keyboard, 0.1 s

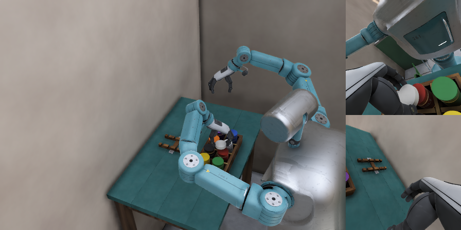R 176 961 1386, 0 100 0, -100 0 7, 70, tips 15 4 124, 21 89 126, 4 90 125. L 138 1030 1065, 0 100 0, -100 0 -3, 45, tips 15 -17 124, 21 -76 125, 4 -77 125. Base. Camera 2004, -5 62 78, 100 8 0

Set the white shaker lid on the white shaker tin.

L> d11 f4 w13 q1 x15
